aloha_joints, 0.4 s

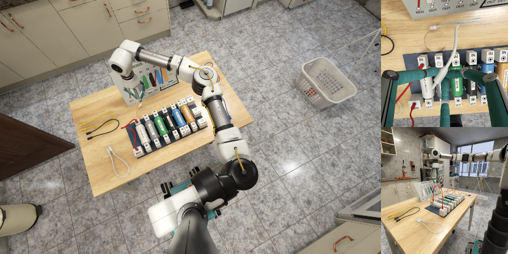R joints 93 15 -86 61 -91 95 -9, 632 7 259, 0 0 -100, -58 -82 0, 9, tips 0 -17 199, 6 5 197, -6 5 196. Torso joints 382. Base. Camera 48 -29 1121, 32 -16 -93, -44 -90 0
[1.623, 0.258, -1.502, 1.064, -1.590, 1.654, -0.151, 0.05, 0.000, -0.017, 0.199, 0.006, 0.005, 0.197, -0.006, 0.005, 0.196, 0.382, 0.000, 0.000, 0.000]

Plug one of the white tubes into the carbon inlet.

[1.521, 0.313, -1.567, 1.197, -1.707, 1.506, -0.085, 0.00, 0.000, 0.004, 0.191, 0.004, -0.010, 0.193, -0.008, -0.006, 0.195, 0.382, 0.000, 0.000, 0.000]
